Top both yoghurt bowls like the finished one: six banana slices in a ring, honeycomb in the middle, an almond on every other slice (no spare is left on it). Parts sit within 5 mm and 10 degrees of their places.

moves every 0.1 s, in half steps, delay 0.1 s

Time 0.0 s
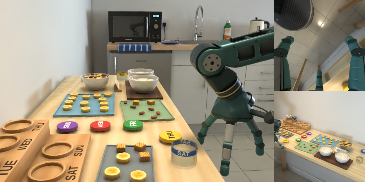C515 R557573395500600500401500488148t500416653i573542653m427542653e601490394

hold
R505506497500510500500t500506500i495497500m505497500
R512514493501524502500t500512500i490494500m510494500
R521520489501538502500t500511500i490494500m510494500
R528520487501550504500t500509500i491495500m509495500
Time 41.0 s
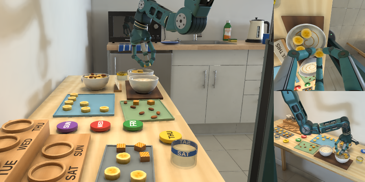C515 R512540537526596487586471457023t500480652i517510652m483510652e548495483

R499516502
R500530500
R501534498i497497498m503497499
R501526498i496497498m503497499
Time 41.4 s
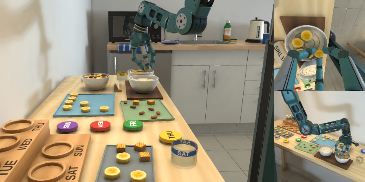C515 R512545538526596487586471457023t500480652i517510652m483510652e548495483

R500518500
R500510500i498498499m502498499
Rt500501500i499499500m501499500
Rt500499500i501500500m499500500
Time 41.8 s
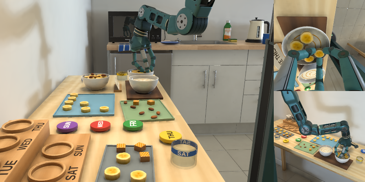C515 R512548538526596487586471457023t500480652i517510652m483510652e549495483

R500500500t500498500i501501500m499501500
Rt500498500i502501500m498501500
Rt500497500i502501500m498501500
Rt500498500i503501500m498501500
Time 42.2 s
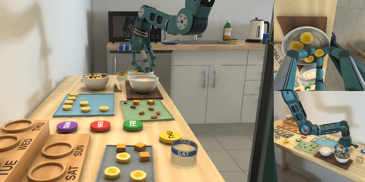C515 R512548538526596487586471457027t500477652i519511652m481511652e549495483

Rm498501500
R500496500t500498500i503502500m497502500
R500482500t500498500
R495468497499498502500t500497500i502501500m497501500
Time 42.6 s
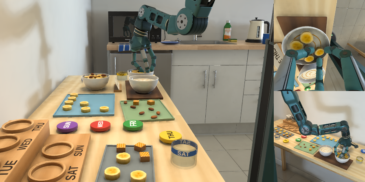C515 R512547538526596487586471457033t500475652i522513652m478512652e549495483

R474462483498488506500
R447464465498478508500i501501500
R421472446497470512500
R405480436496466514500
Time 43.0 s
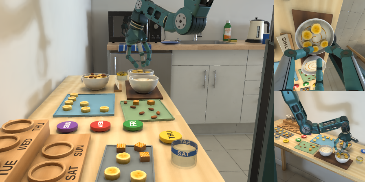C515 R505540533523597489591475467037t500473652i523513652m476514652e547495482

R399488430496464514500
R396492431496462514500
R398498432498462514500
R398504432498462514500
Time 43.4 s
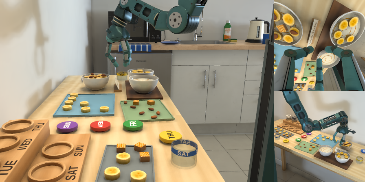C515 R483538519516598492598483493038t500473652i524514652m476514652e540494479

R399510430499462512500
R398516432501462513500
R400524432500462515500
R403534435501462513500
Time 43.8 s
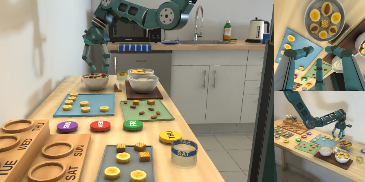C515 R462540504510599496598491520038t500472652i524514652m476514652e531491477

R410544441501464513500
R421552446503466511500
R442552460503472511500
R461546475502480509500
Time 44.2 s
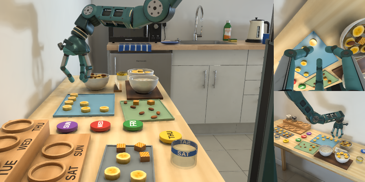C515 R444550492503600499590498545038t500472652i524514652m476514652e520485475

R482528491501490504500
R494510498
hold
R502500501
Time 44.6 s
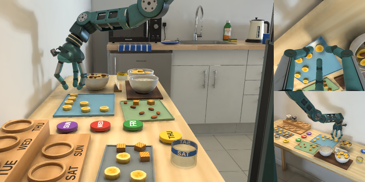C515 R440555490500600500586500550038t500472652i524514652m476514652e515481475

R502502501
R500516500
R500530500
R499532502
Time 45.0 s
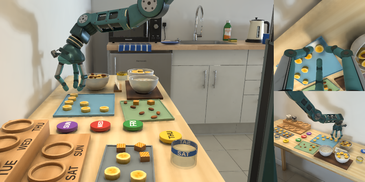C515 R440557490500600500586500550038t500472652i524514652m476514652e515481475

R499526502t500502500i498499500m502499500
R500518500i496498499m504498499
R500510500i498499500m502499500
Rt500504500i496498500m504498500
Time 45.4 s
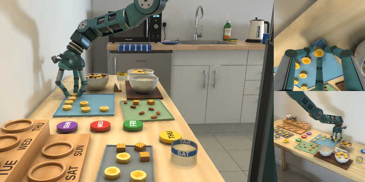C515 R440562490500600500586500550033t500474652i522512652m478512652e512479476

Rm504498500
Rt500504500i496498500
Rt500504500i496498500m504498500
Rt500504500i496498500
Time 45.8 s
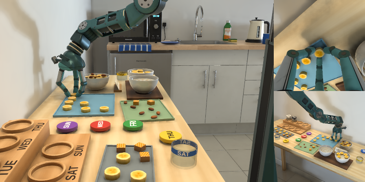C515 R440562490500600500586500550025t500478652i518511653m482510652e512479476

Rt500501500i497499499m503498499
Rt500503498i495497497m506497497
R500500500
R500486500
R502466501m504498498
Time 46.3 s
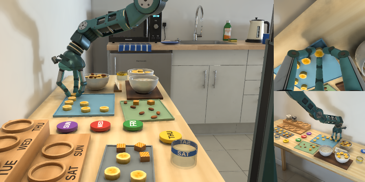C515 R440562490500600500586500550023t500479652i517510652m483510652e512479476

R514442510501498498500
R531424523503498495500
R555418543506498493500
R575424559506498491500
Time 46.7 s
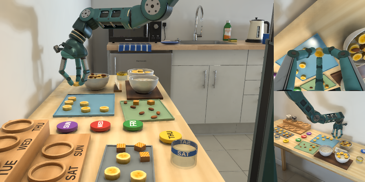C515 R445549493502600502586497551023t500479652i517510652m483510652e518484475

R591438572505498489500
R597452577505498489500
R603466581505498489500
R605478581506498487500
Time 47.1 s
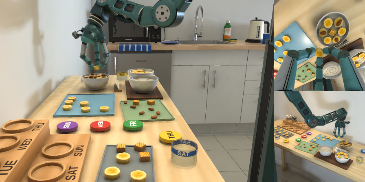C515 R464537508508600506585490552023t500479652i517510652m483510652e528489478

R607486582507498487500
R607494582507498489500
R606502584505498489500
R604510583505498489500
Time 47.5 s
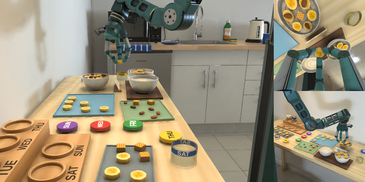C515 R486534525515598510583482553023t500479652i517510652m483510652e537492483

R599516578505498489500
R591522570505498489500
R574524557506498491500
R553524543506498493500
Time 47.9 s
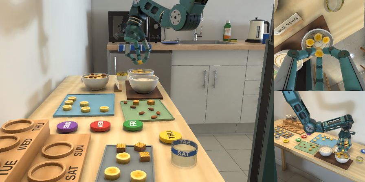C515 R506538541522597514581474553023t500479652i517510652m483510652e544492488

R529516522
hold
R500500500
hold
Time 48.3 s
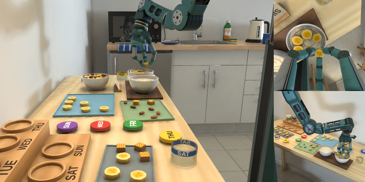C515 R512541545523596516580472553023t500479652i517510652m483510652e546492489

R500502500
R500516500i497498499m504497498
R500530500
R498532499i497497499m503497498
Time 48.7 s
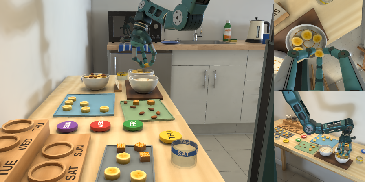C515 R512543545524596516580472553023t500479652i517510652m483510652e546492489

R498526499i497497499m503497498
R500518500i497497498m503497498
R500510500i498498499m502497499
Rt500501500i499499500m501499500
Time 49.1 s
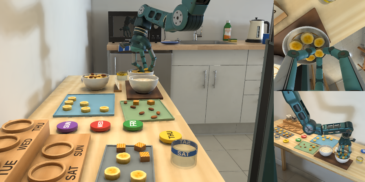C515 R511548545524596516580471553023t500479652i517510652m483510652e546492489

R501502498t500499500i501500500m499500500
Rt500498500i501501500m499501500
R500500500t500498500i502501500m498501500
Rt500498500i502501500
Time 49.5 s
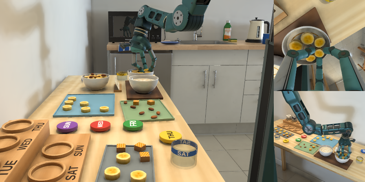C515 R512548545524596516580472553026t500477652i518510652m482510652e546492489

Ri503502500m498501500
Rm498501500
R500496500t500498500i503502500m497502500
R500482500t500498500m497502500
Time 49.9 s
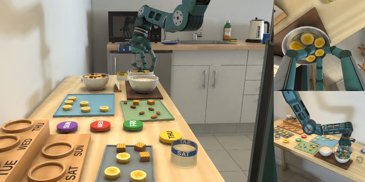C515 R512548545524596516580472553031t500476652i521512652m480512652e546492489

R497468495t500497500i502501500m497502500
R479466470498500501500
R459472437495500505500
R439484409494500507500
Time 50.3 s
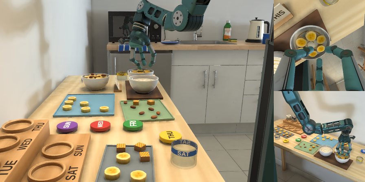C515 R509542541523596515580473553037t500473652i523513652m477513652e546493488

R429492394494500509500
R424502387494500509500
R424506387493500511500
R424510389493500511500
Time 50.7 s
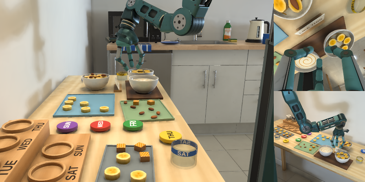C515 R494541519517598511581480554037t500473652i523513652m477514652e544496478

R426514389493500511500
R426516389493500511500
R426520389493500511500
R424522389493500511500
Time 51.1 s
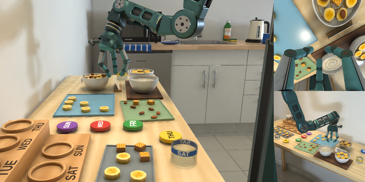C515 R478544496510599507583488555037t500473652i523513652m477514652e543497470

R426526389493500511500
R430528397493500511500
R434532406493500511500
R448532424494500509500
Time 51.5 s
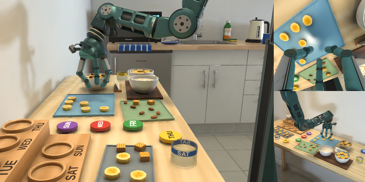C515 R463550473504600502583495555037t500473652i523513652m476514652e539497464

R461530444496500507500
R479518472
R492506492
hold
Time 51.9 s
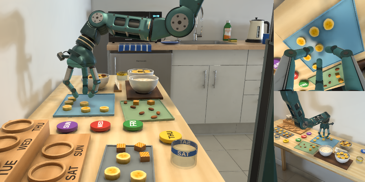C515 R456555463500600500583500555037t500473652i523513652m476514652e535496461

hold
hold
hold
R500516500
R502530501
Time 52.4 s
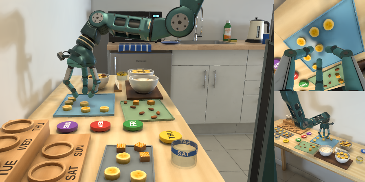C515 R456554463500600500583500555037t500473652i523513652m476514652e535496461

R502534501
R499528502t500502500i499499500m502499500
R499520502i497498499m503499499
R500510500t500503499i495497498m504497498
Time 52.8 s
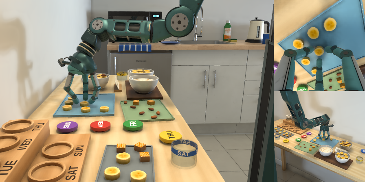C515 R456561463500600500583500555037t500473652i523513652m477513652e535496461

R500504500t500503500i497498500m503498500
Rt500504501i498499501m502499501
R500500500t500503501i498499501
Rt500504501i497498501m503498501
